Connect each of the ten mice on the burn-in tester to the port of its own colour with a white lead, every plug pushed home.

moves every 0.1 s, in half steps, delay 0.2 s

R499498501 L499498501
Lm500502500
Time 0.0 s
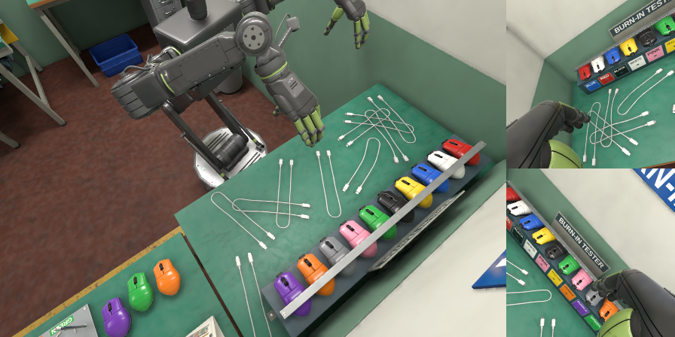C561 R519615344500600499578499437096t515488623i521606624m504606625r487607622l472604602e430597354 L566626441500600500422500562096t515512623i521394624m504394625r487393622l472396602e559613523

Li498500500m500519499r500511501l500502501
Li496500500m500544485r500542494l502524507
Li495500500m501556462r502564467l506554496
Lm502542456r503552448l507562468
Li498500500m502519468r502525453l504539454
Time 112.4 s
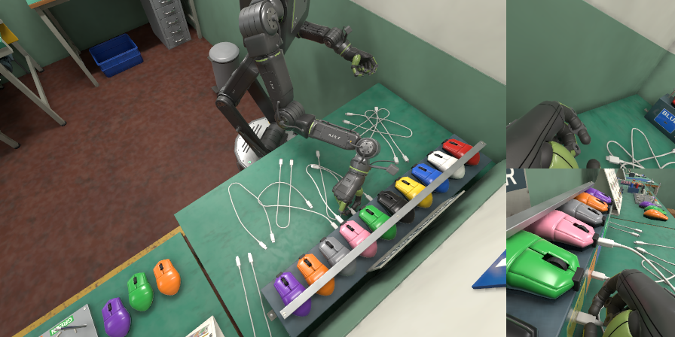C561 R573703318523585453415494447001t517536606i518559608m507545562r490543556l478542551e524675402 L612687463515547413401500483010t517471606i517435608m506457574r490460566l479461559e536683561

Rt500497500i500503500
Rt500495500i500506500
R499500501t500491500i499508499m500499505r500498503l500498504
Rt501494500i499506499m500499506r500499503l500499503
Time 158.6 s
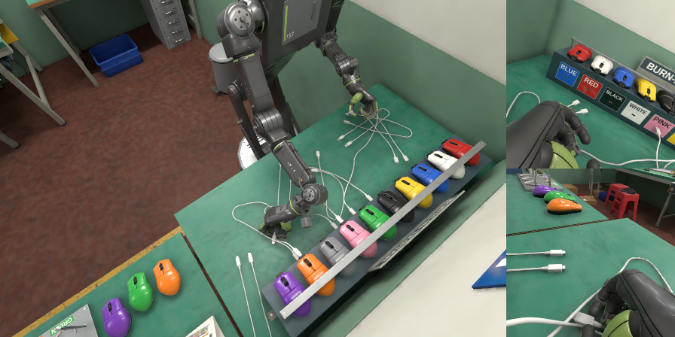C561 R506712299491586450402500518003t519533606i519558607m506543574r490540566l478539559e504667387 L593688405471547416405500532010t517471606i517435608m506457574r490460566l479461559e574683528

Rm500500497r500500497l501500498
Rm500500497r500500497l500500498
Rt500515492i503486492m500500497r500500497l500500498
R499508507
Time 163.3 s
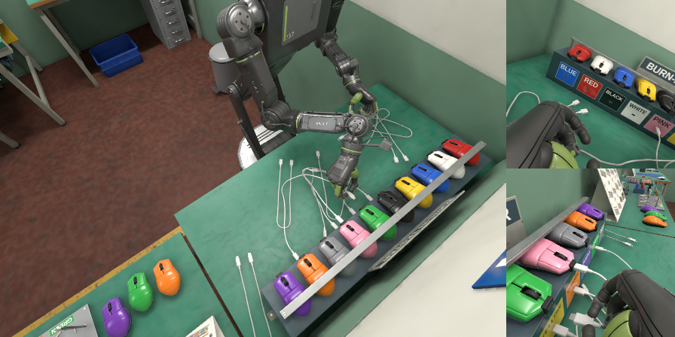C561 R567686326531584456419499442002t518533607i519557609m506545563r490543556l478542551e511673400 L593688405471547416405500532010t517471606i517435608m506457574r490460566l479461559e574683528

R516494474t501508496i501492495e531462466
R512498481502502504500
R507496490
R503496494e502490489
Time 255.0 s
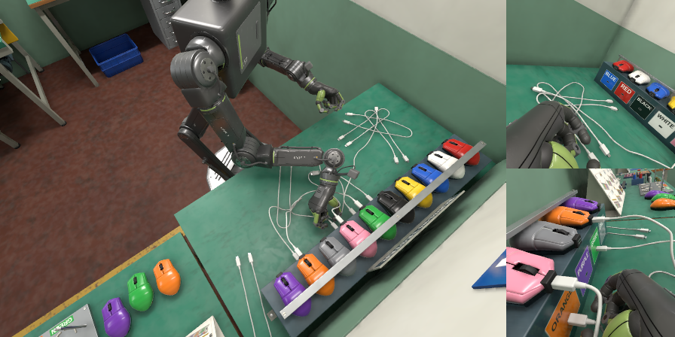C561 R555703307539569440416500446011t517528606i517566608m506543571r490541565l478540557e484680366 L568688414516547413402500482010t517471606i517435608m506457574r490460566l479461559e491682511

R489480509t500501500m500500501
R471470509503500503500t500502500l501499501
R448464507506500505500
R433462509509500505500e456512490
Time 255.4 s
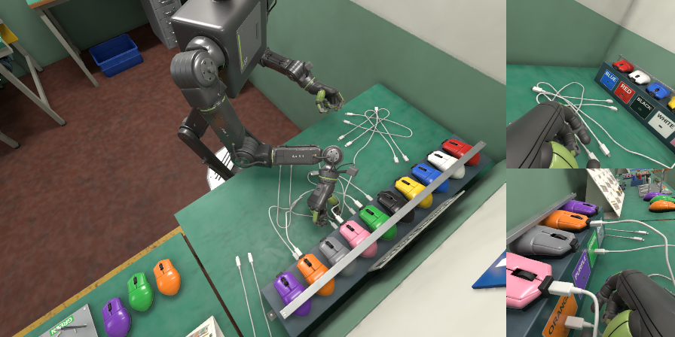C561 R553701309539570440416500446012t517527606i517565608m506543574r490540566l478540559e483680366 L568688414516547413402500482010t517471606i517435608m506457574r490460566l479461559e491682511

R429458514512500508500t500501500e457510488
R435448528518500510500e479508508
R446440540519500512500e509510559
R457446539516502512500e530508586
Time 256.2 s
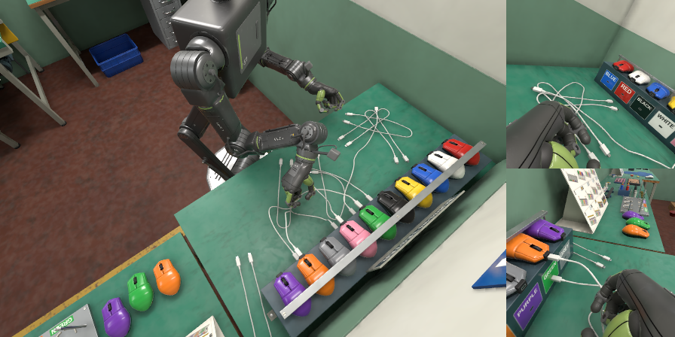C561 R530683319530584455416501446010t517529606i517565608m506543574r490540566l479539559e477684379 L568688414516547413402500482010t517471606i517435608m506457574r490460566l479461559e491683511

hold
hold
hold
R501498501
hold
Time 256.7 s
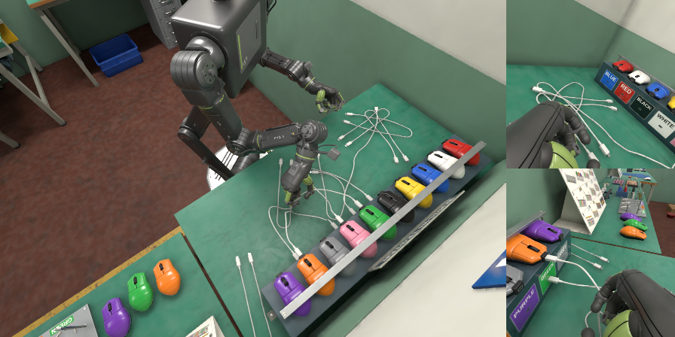C561 R529682320528585455416500446010t517529606i517565608m506543574r490540566l479539559e478684380 L568688414516547413402500482010t517471606i517435608m506457574r490460566l479461559e491682511

hold
hold
R487500494500484500500e468510488
R472504486501466499500e432516480
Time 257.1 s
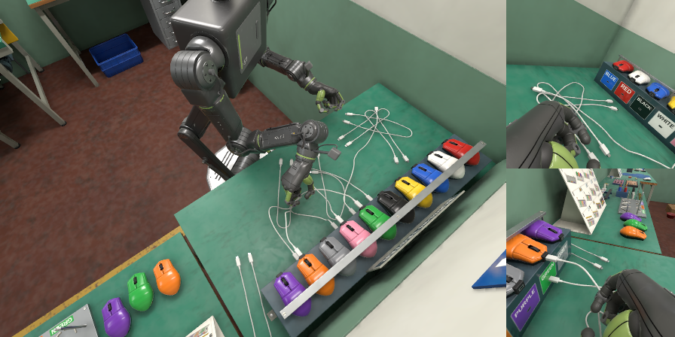C561 R529682320528585455416500446010t517529606i517565608m506543574r490540566l479539559e479684380 L568687414516547413402500482010t517471606i517435608m506457574r490460566l479461559e491682511

R456508480501450499500e395516468
R448510475500438500500e368510462
R445510472500434500500e355498464
R446508473501434499500e361484478
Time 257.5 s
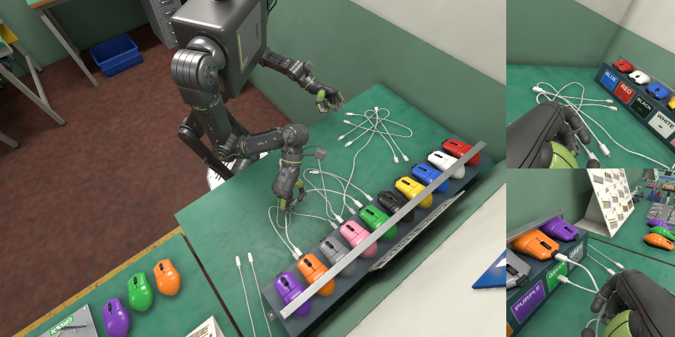C561 R524684317540585466435500424010t517529606i517565608m506543574r490540566l479539559e465686376 L568688414516547413402500482010t517471606i517435608m506457574r490460566l479461559e491682511

R448508475503434500500e362470481
R448508475500432500500
R450508472500432500500
R452510470500432500500
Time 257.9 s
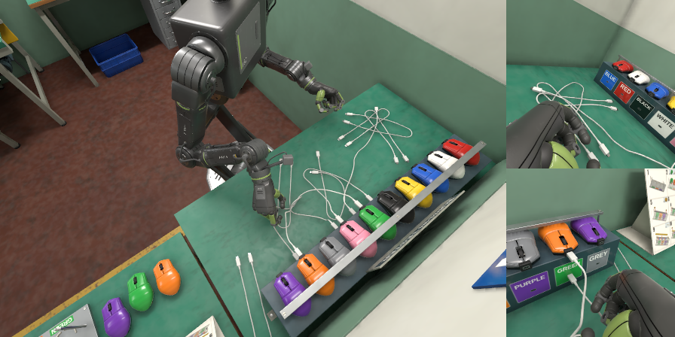C561 R512686311551586490480500402010t517529606i517565608m506543574r490540566l479539559e434683370 L568687414516547413402500482010t517471606i517435608m506457574r490460566l479461559e491683511

R454510464501434499500
R459510458501434499500
R466508454500436500500
R472508451500440500500
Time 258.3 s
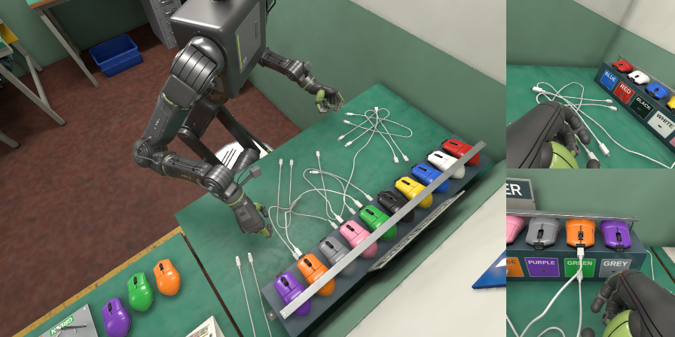C561 R502689305549586516531500405010t517529606i517565608m506543574r490540566l479539559e407666360 L568687414516547413402500482010t517471606i517435608m506457574r490460566l479461559e491682512

R476508449501440499500e503436428
R479506449501440499500e529472438
R480506450499438499500
R479508449499434499500
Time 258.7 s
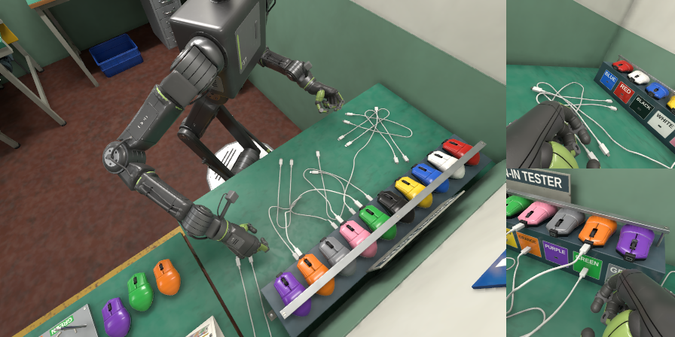C561 R495691295536586536571500429010t517529606i517565608m506543574r490540566l479539559e399646342 L568687414516547413402500482010t517471606i517435608m506457574r490460566l479461559e491682511

R479508452499438499500
R482508457499446499500
R484510464500454500500
R484522470497460500500
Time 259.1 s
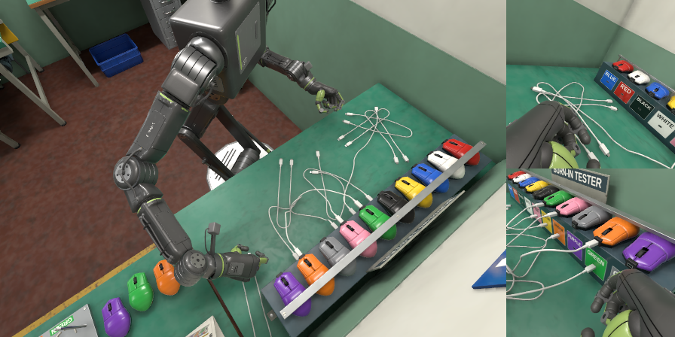C561 R489693284516586548595500468010t517529606i517565608m506543574r490540566l479539559e412643328 L568687414516547413402500482010t517471606i517435608m506457574r490460566l479461559e491682512

R486538474497468500500
R492546482499476501500
R498542493
R501530501500496500500
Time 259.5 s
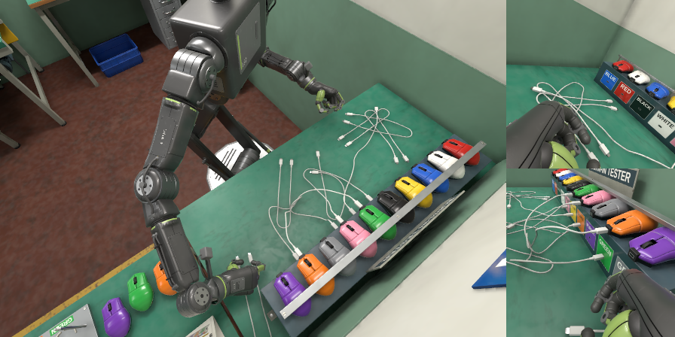C561 R485698278504586550600499493010t517529606i517565608m506543574r490540566l479539559e429642318 L568687414516547413402500482010t517471606i517435608m506457574r490460566l479461559e491682512

R500514503
hold
hold
hold
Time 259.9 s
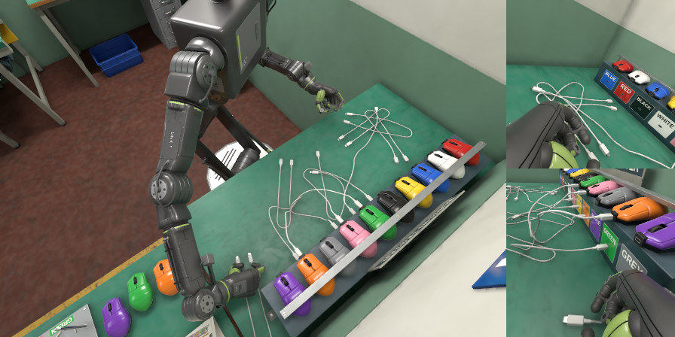C561 R485706277501586551600500500010t517529606i517565608m506543574r490540566l479539559e438645317 L568687414516547413402500482010t517471606i517435608m506457574r490460566l479461559e491682512

hold
Re507516507
Re515528511
Re519528512
Re520522510
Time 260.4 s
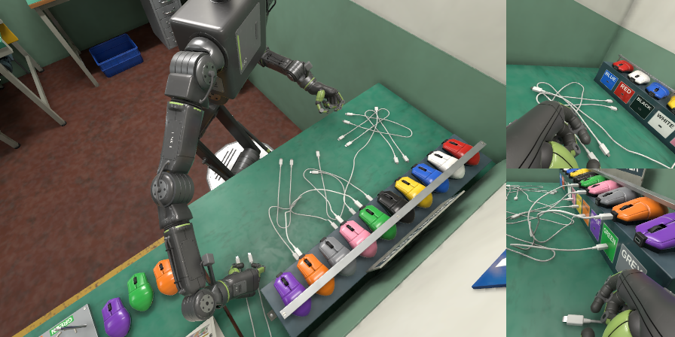C561 R485706276501586550600500499010t517529606i517565608m506543574r490540566l479539559e438646318 L568687414516547413402500482010t517471606i517435608m506457574r490460566l479461559e491682512

Re523520510
R501498501e525516509
Re527516508
Re529514507
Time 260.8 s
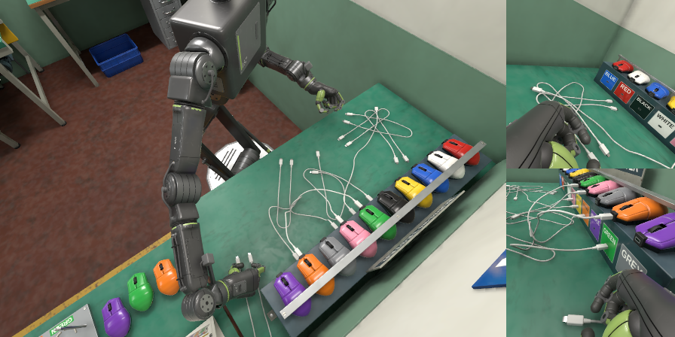C561 R485705276501586550600500499010t517529606i517565608m506543574r490540566l479539559e442652320 L568687414516547413402500482010t517471606i517435608m506457574r490460566l479461559e491683512

Re530512508
hold
hold
hold
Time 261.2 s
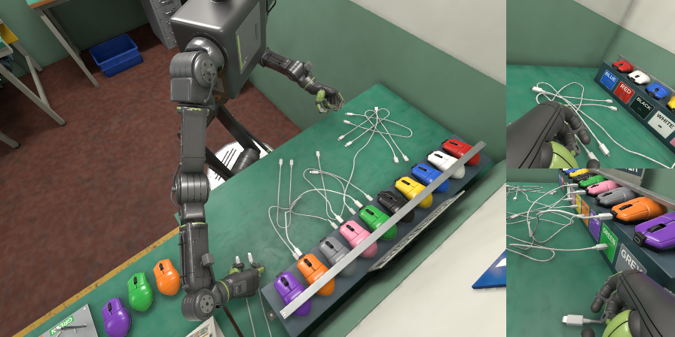C561 R485706276501586551600499499010t517529606i517565608m506543574r490540566l479539559e448656322 L568687414516547413402500482010t517471606i517435608m506457574r490460566l479461559e491683512

R505506512497498500500t500498500i500501500e505514510
R508516521
R508522524
R508522518500498500500
R503520511
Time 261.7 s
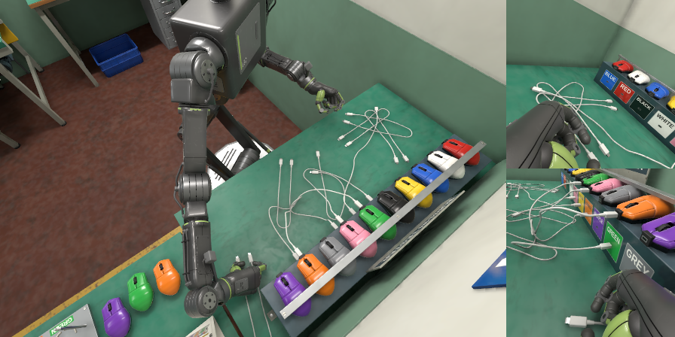C561 R486707278500587550600500500011t517529606i517566608m506543574r490540566l479539559e449659324 L568687414516547413402500482010t517471606i517435608m506457574r490460566l479461559e491682512

R500518506
R500510503
Rt499504501i501495500
hold
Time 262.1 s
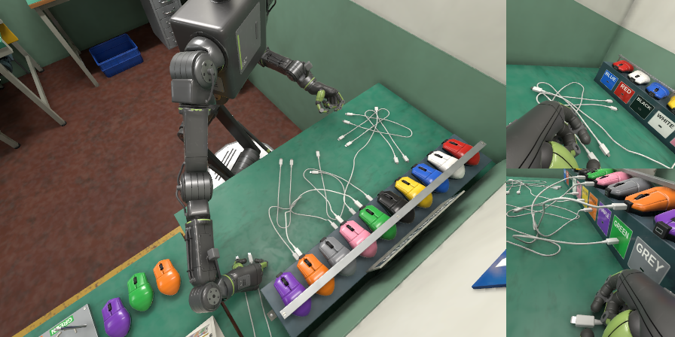C561 R487712280500587549600500501012t519528606i517566608m506543574r490540566l479539559e450660325 L568687414516547413402500482010t517471606i517435608m506457574r490460566l479461559e491682512

Ri500495500
Rt498504500i500495500
Ri500495500
Ri501495500
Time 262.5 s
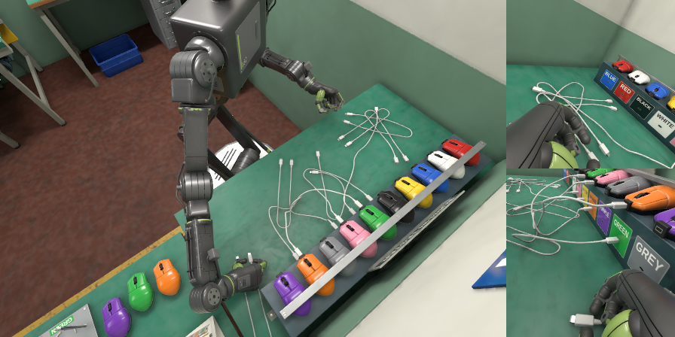C561 R487712280499587549600500501008t519530606i518562608m506543574r490540566l479539559e450660325 L568687414516547413402500482010t517471606i517435608m506457574r490460566l479461559e491682511

Rt498504500i501495500
Rt498505500i500497500
Rt498503498i500497498
Rt499508495i501493495m500500497r500500497l500500498
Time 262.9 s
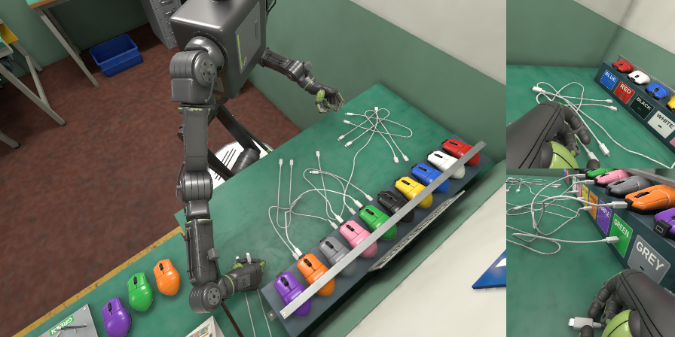C561 R487712280499587549600500501004t519531607i519557608m506543574r490540566l479539559e450660325 L568687414516547413402500482010t517471606i517435608m506457574r490460566l479461559e491682511

Rt500513492i503488492
Rt500514493i503487492m500500497r500500497l501500497
Rt499515493i503486492m500500497r500500497
R502506504500500500500m500500497r500500497l501501498
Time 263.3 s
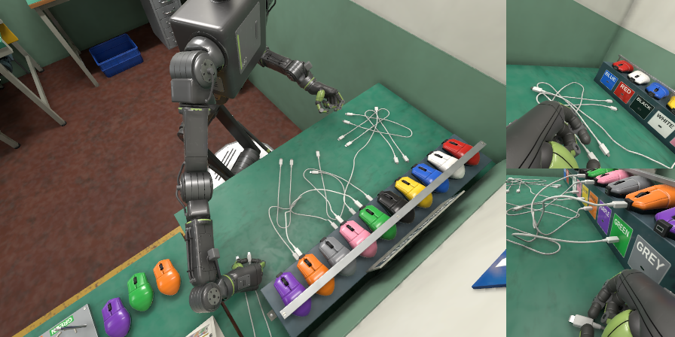C561 R487712280499587549600500501002t520533606i518557608m506544572r490540564l479539558e450660325 L568687414516547413402500482010t517471606i517435608m506457574r490460566l479461559e491682511

Rm500500497r500500497l500500498
Rt499515492m500500497r500500497l500500498
hold
R500504506m500500497r500501497l500501498
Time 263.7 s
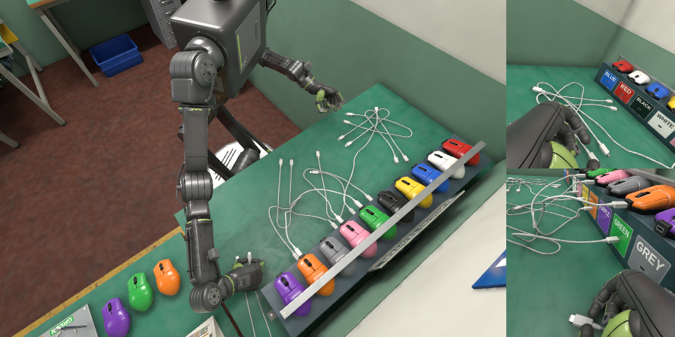C561 R487712280499587549600500501002t520533607i518556608m506544569r490540561l479540555e450660325 L568687414516547413402500482010t517471606i517435608m506457574r490460566l479461559e491682512

R502494504
R503480505500504500500m500500497l500501498
R503462505500520500500t499513493i503487492m500501498r500501498
R502454507501538499500t499508495i502491495m500501498l500501499
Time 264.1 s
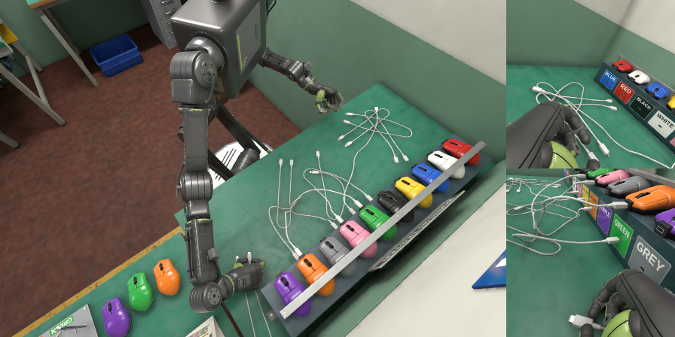C561 R487711280499587549600500501002t520533607i518556608m506544565r490541558l479540553e450660325 L568687414516547413402500482010t517471606i517435608m506457574r490460566l479461559e491682511

R503466508501552499500t498507496i501493496m500501499l500501499
R503480508500562500500t499508495i502492495r499502499
R503488508501566501500t499510495i502490494e499556577
R505490507501566499500t499511494i502489493
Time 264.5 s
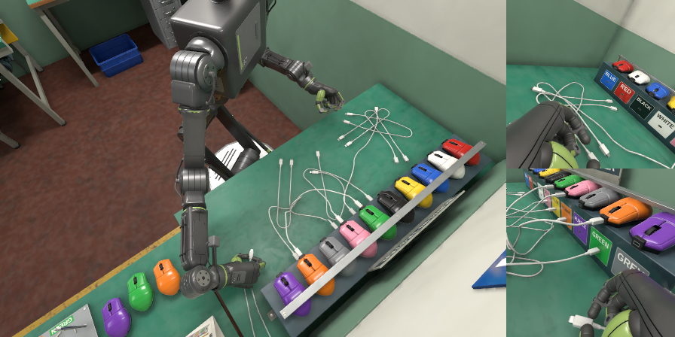C561 R488704282515587547595500470003t519533607i518556609m506545563r490542556l478542551e445669335 L568687414516547413402500482010t517471606i517435608m506457574r490460566l479461559e491682512

R506490508501566499500t500512493i502487492
R506490508500564500500t501514492i503486491
R508490509500564500500
R508490509501564499500e545526575
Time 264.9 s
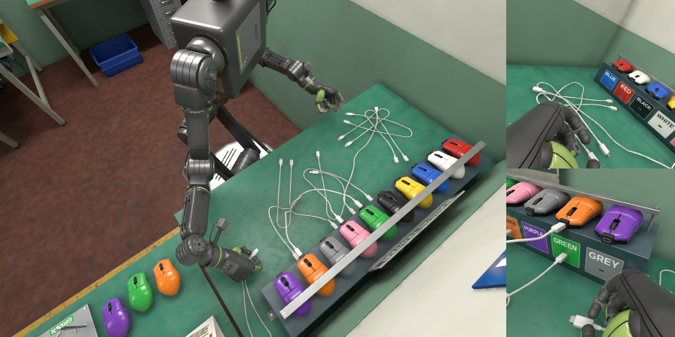C561 R490702282537586534568499427002t518533607i519556609m506545563r490543556l478542551e446680352 L568687414516547413402500482010t517471606i517435608m506457574r490460566l479461559e491683512

R509490508501564499500
R509490508500564500500
R509490508500564500500
R509490511500566500500e550504567
